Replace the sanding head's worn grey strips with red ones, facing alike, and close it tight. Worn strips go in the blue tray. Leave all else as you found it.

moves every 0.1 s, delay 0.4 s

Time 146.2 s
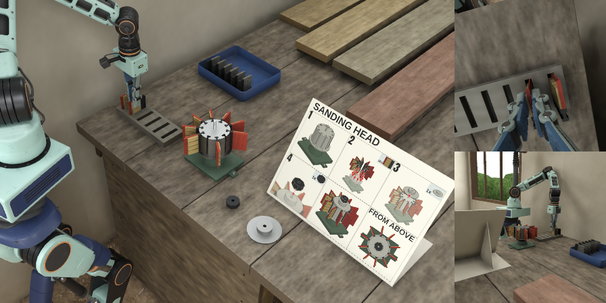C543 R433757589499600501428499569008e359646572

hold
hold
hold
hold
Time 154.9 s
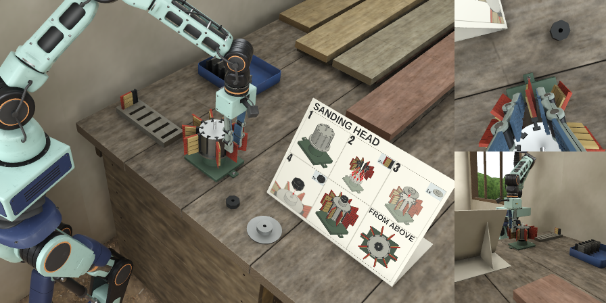C543 R513743525501600499431500428022e435635535

R477474520500464500500
R470488524500454500500
R467499527501450500500
R466503528501449500500
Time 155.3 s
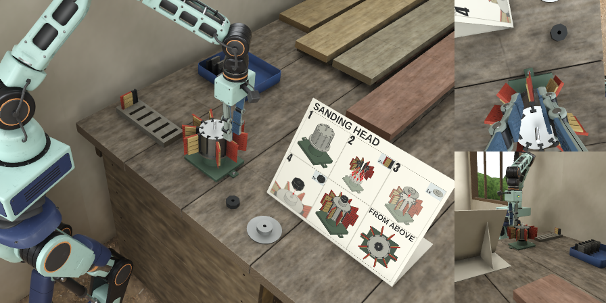C543 R511732527501600499439500421026e431630533

R467505527500449500500
R467505528500448500500
R467505527501448501500
R467505526501449501500
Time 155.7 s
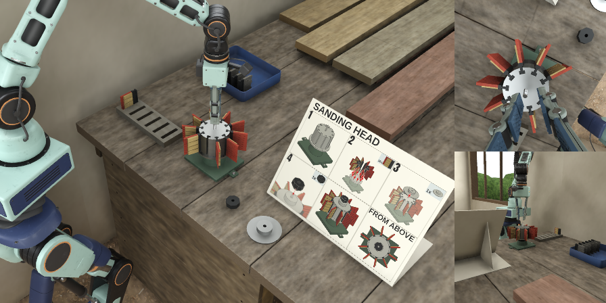C543 R498727537502600500502500400026e420620530

R467505527500449500500
R467505527500450500500
R467506527501449501500
R467506526501449501500
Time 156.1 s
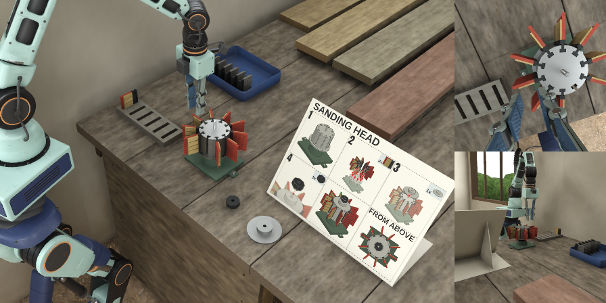C543 R484730549501600501572500431026e413615526

R467505526501449500500
R467505527501449500500
R468505527501449500500
R468506526501449500500e495500506
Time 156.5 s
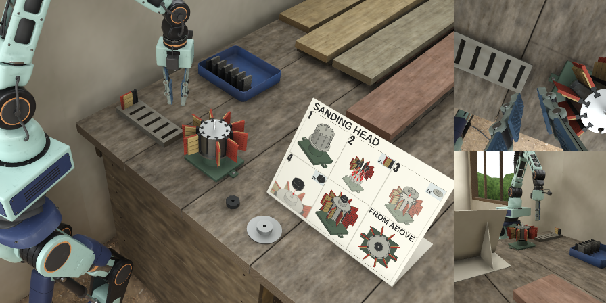C543 R469732560500600501600500500026e408612524

R467506526501449500500
R466505527500449500500
R467505527500449500500
R467506527501449501500
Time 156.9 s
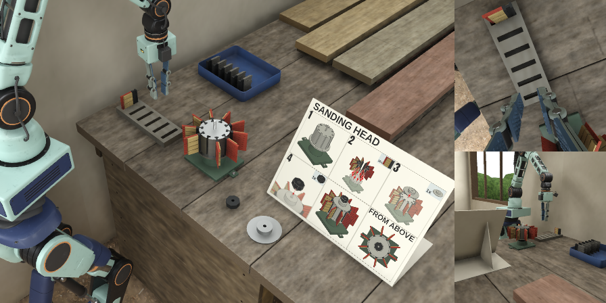C543 R455735572500600501572499570026e406611524

R467506527501449501500
R468507526501449501500
R472513523502456500500
R477519519502464500500
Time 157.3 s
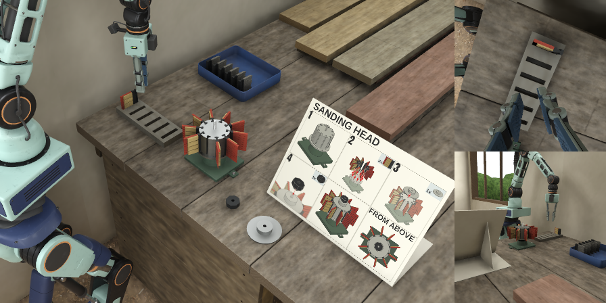C543 R441737584501600499503500600026e404612527

R486521510501479501500
R495518504500492501500
R500510500
R500503500501500500500
